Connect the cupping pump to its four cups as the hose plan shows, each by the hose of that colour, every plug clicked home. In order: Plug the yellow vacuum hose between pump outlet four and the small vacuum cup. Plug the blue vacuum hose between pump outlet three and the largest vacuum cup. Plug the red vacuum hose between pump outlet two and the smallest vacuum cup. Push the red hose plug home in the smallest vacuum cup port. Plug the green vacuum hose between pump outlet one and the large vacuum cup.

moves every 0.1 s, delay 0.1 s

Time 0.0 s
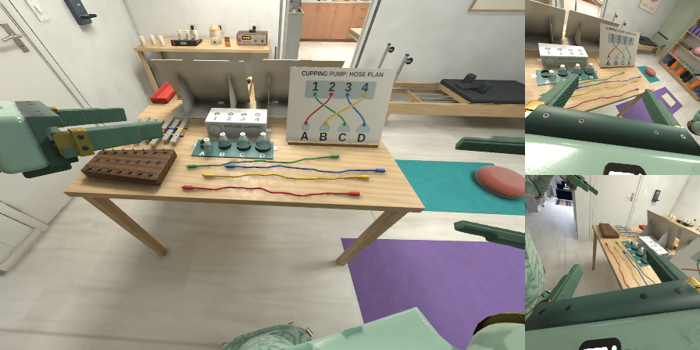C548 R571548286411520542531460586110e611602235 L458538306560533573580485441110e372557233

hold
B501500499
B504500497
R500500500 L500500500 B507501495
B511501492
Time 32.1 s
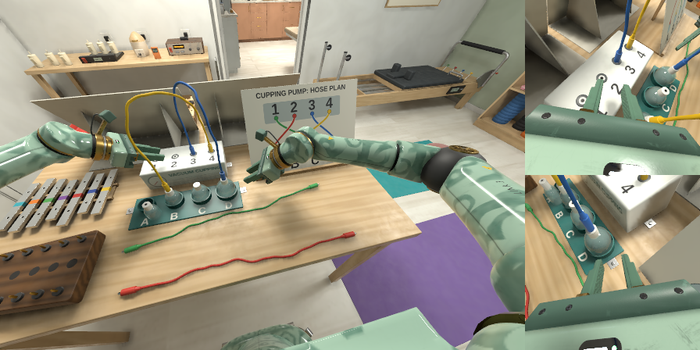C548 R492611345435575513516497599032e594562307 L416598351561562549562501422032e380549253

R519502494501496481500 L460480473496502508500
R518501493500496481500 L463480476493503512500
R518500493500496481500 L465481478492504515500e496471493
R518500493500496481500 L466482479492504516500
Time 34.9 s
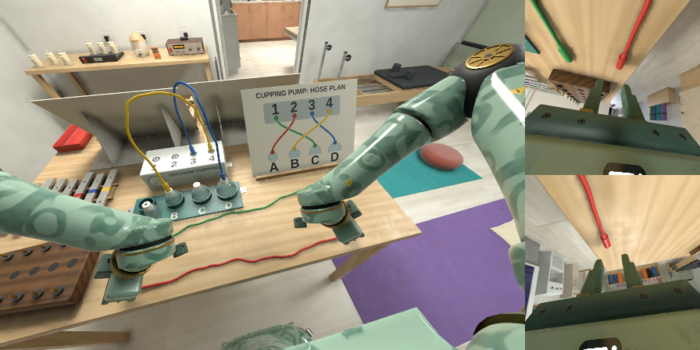C548 R565616303562577516475500597032e583528313 L423617265437576485523500403032e399533273

hold
hold
hold
hold
R501508501500500499492 L499507499500499500492
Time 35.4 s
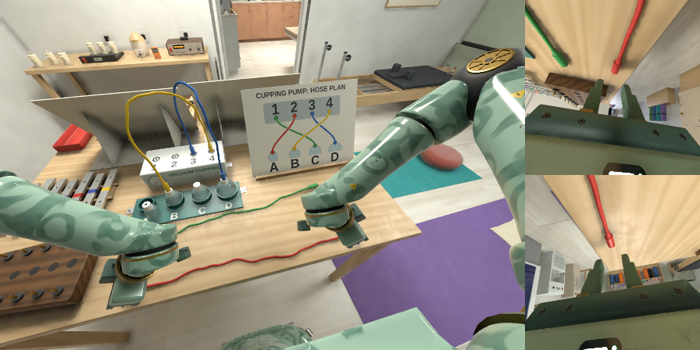C548 R566616302562577516475500597032e584528313 L423618265437576485523500403032e399533273

R502516501500501499500 L498515498
R502518501 L498517499
R502516501 L499515499500500499500
R502513500501501500500 L500512499
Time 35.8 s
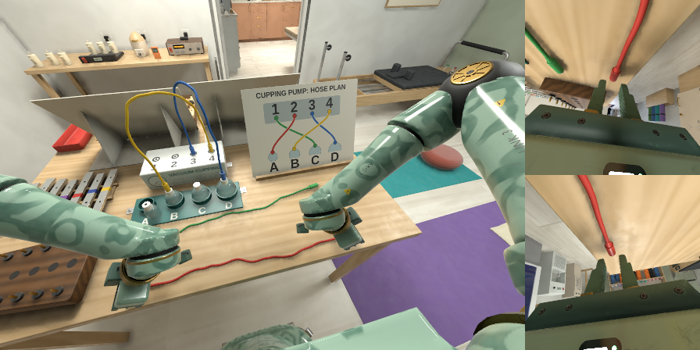C548 R566623303563576515476500597024e582534314 L422624265437576485524500403024e399538274

R501510499 L500510499
R500506500 L500506499
R500503500 L500503499
L500501500
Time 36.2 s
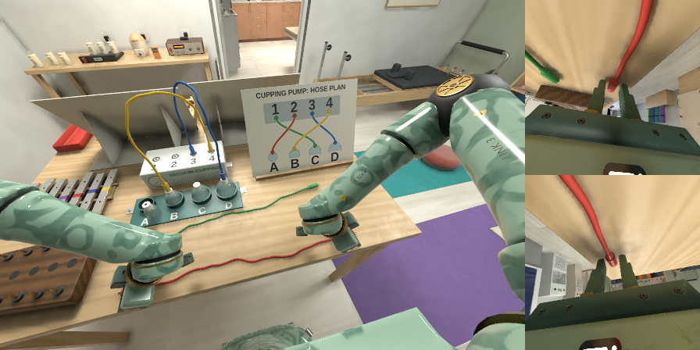C548 R567627303563576515477500597024e582536314 L422628264438577485524500403024e399541274

hold
hold
R500500500500500500476 L500499500500500500476
hold
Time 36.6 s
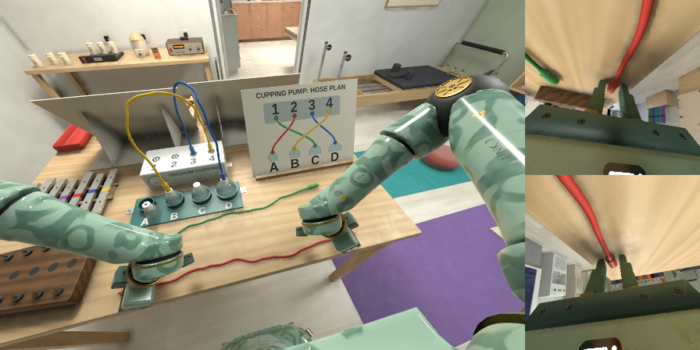C548 R567627303563576515477500597019e582536315 L422628265438577485524500403014e399541274

L500500499
L500500499
hold
hold
R498488500500501503500 L499489501502499497500
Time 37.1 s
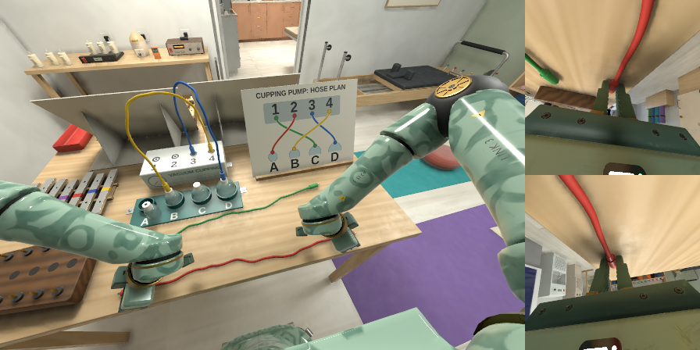C548 R567627303563576515477500597014e582536315 L422628264438577485524500403013e399541274

R496477501501502507500 L497478502504498494500
R493472503502504512500 L494473503505497490500
R490472506502505515500 L491472506507496488500
R486473509502506516500 L487473511508496487500
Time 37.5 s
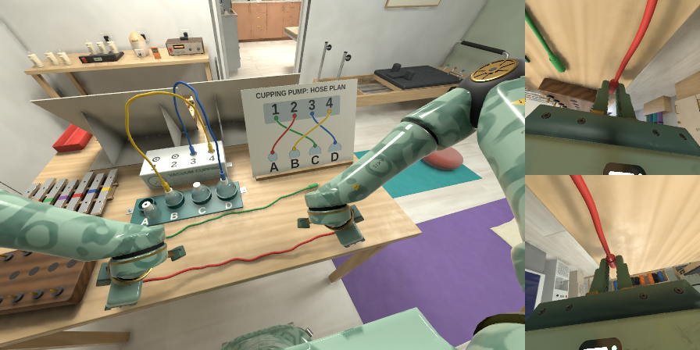C548 R564617304552584514481495598014e594527309 L420619266448585488528503404013e387531262

R482475510502506516500 L485474514507496486500
R478476512502506517500 L483475516507496486500
R475478513502506517500 L482476519508496486500
R472480513502506517500 L482478522508496486500
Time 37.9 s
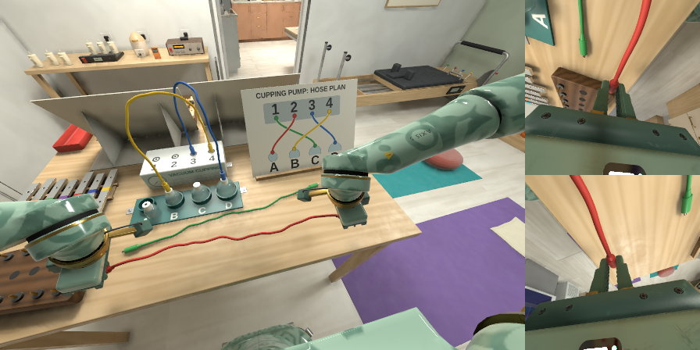C548 R556606309530594513492489599014e606524302 L414607273468595496535507407013e373526238

R469482513502506517500 L481480524508496486500
R467484513502506517500 L482481526508496486500
R465485512502506517500 L483482528508496486500
R463486511502505518500 L484484530508496486500
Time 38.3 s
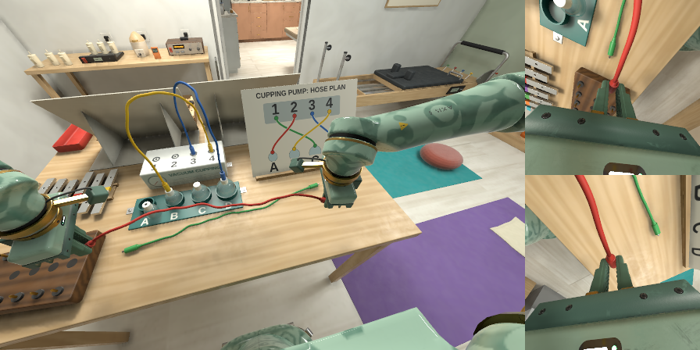C548 R542598315507599514505486599014e608525301 L406599284490599506543510410013e369529223

R462488510502505518500 L486486531508496486500
R460490508502506518500 L488488532508496486500
R459491507502506517500 L489489532509496486500
R458492505502506517500 L491490533509496486500
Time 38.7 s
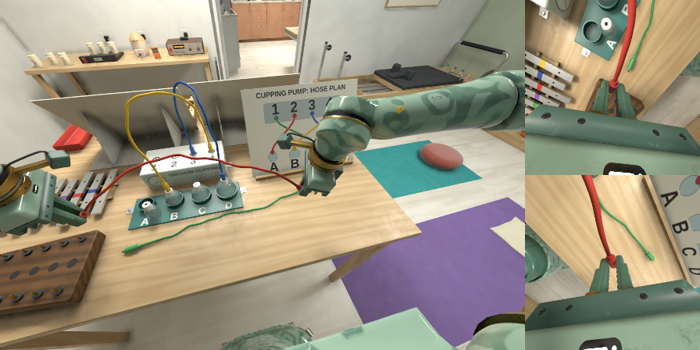C548 R524593319482597517517486597014e605529304 L400593298511598517550510414013e368531221

R457494504502505518500 L494491534508496486500
R456495503503505518500e487512509 L498493534508496486500
R457496501502506517500 L500495535508496486500
R456496498502506517500 L502496534508496486500
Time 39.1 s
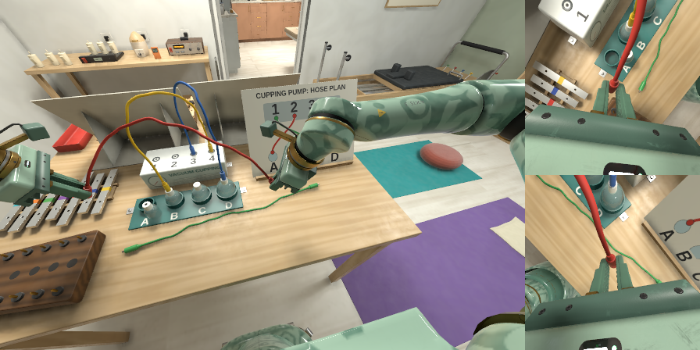C548 R505591321460589523529489595014e598535308 L397590313530591530558508419013e369533227

R455498497502505518500 L504497534508496486500
R454499496503505518500 L508498535509496486500
R454499495503505517500 L511499535509495486500
R451500493502505515500e465523510 L514500536508496486500
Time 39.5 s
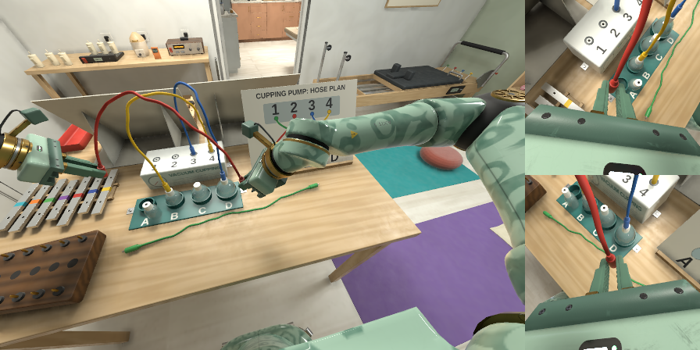C548 R486590320441575530539495592014e588545312 L399589329545578543564505423013e371537235

R447501492501504512500e457521510 L517501537507497487500
R447503492501502508500e452518508 L520502537505497490500
R448504492501501505500e449513505 L522503535504498494500e514507530
R447504492e447509501 L525504533502499497500
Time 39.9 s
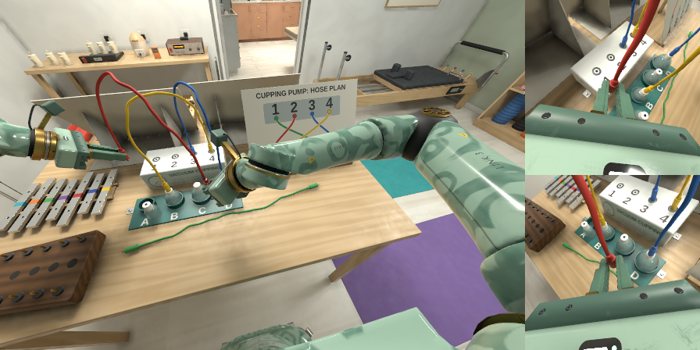C548 R463590317432565533544500590014e568552316 L406589346555565552568500427013e376542247

R447505493501500501500e446507497 L526504530
R447506495e448506494 L526505527
R448507498 L525505524
R449506502 L523504521500500500500
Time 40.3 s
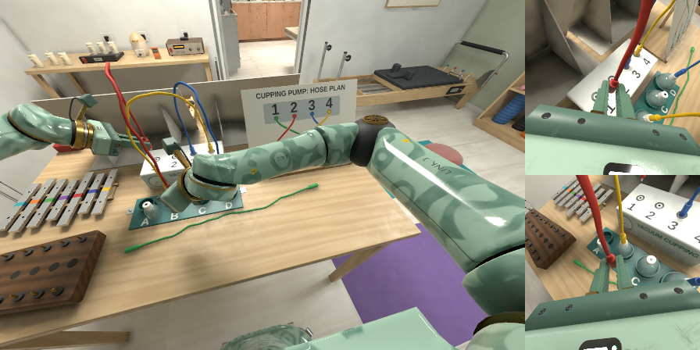C548 R439593316431564534545500589014e545555313 L416591359556563553569500427013e384543260

R451506506 L519504516
R459506508 L514503510
R469505509 L509502506
R484507505 L505505502
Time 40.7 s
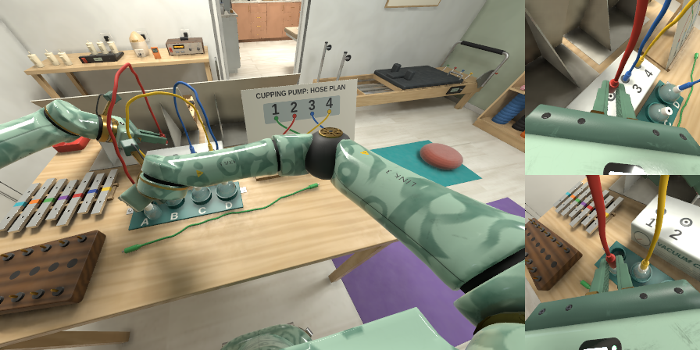C548 R420596319431565534545501589014e529557307 L423593366556563553569500427013e390545265

R495508500 L502507500
R500505499 L500505499
R500502499501500500500
hold
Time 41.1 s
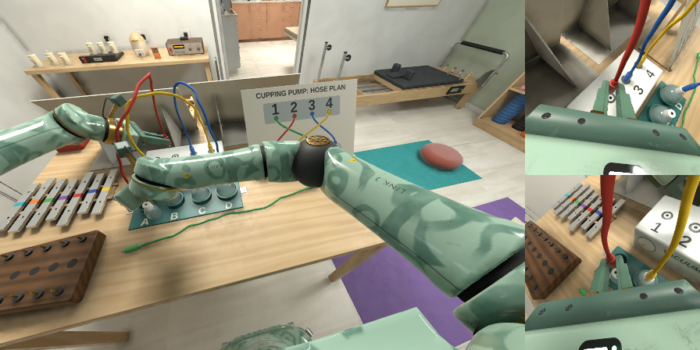C548 R417598320431564534545500590014e527558306 L423595366556563553569500427013e390546266

hold
L501499500
hold
hold
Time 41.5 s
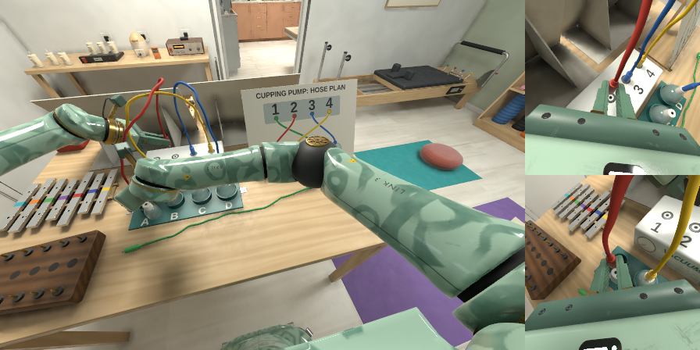C548 R417598320431564534545500589014e527559306 L424595366556563553569500427013e390546266

R501500499 L500501499
R501506498 L501507497
R501513497 L502514496
R501515496 L502516496501500499500
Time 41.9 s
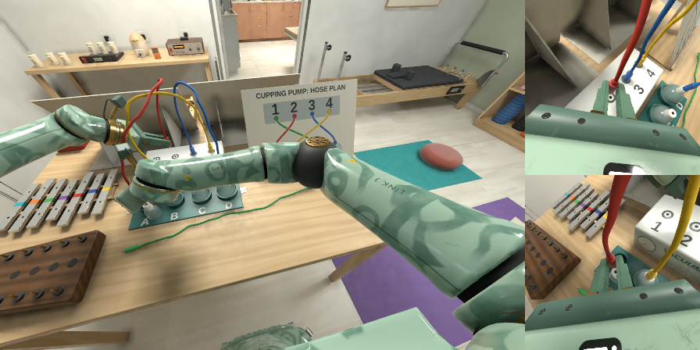C548 R417600319431564534545500589014e527561305 L424598366556563553569500427013e390548265

R501512497501500501500 L501514496
R501510498 L501512497
R501508499 L501509499
R500507500 L501508500
